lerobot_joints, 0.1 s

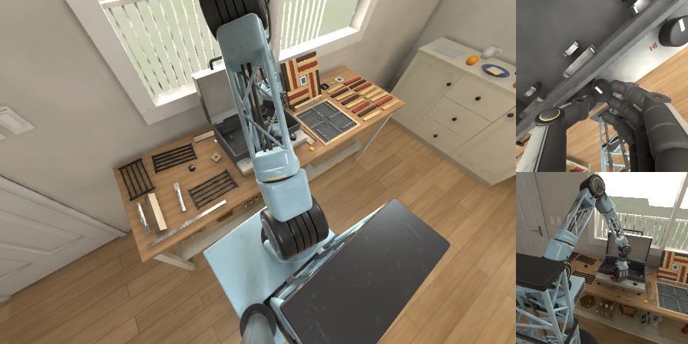R joints 11 41 -29 120 29 34 75, 475 -307 145, -13 3 -99, -72 -69 7, 17, tips 0 -22 175, 30 22 178, 0 19 178, -30 11 175. Torso joints 597. Base. Camera -5 162 954, 42 -32 -85, -60 -80 0
{"j1.pos": 11.2, "j2.pos": 41.1, "j3.pos": -28.7, "j4.pos": 120.4, "j5.pos": 29.2, "j6.pos": 33.5, "j7.pos": 75.2, "grip.pos": 11, "thumb_x.pos": 0.0, "thumb_y.pos": -21.7, "thumb_z.pos": 175.0, "index_x.pos": 30.3, "index_y.pos": 21.7, "index_z.pos": 178.2, "middle_x.pos": 0.0, "middle_y.pos": 18.9, "middle_z.pos": 178.2, "ring_x.pos": -30.3, "ring_y.pos": 11.2, "ring_z.pos": 175.4, "t1.pos": 597.3, "forward.pos": 0.0, "left.pos": 0.0, "turn_left.pos": 0.0}

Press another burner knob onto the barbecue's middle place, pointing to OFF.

{"j1.pos": 11.8, "j2.pos": 42.0, "j3.pos": -28.0, "j4.pos": 120.2, "j5.pos": 29.9, "j6.pos": 32.7, "j7.pos": 74.7, "grip.pos": 2, "thumb_x.pos": 0.0, "thumb_y.pos": -10.7, "thumb_z.pos": 171.0, "index_x.pos": 30.3, "index_y.pos": 8.3, "index_z.pos": 174.0, "middle_x.pos": 0.0, "middle_y.pos": 11.4, "middle_z.pos": 175.4, "ring_x.pos": -30.3, "ring_y.pos": 11.6, "ring_z.pos": 175.8, "t1.pos": 597.2, "forward.pos": -0.1, "left.pos": 0.0, "turn_left.pos": 0.0}
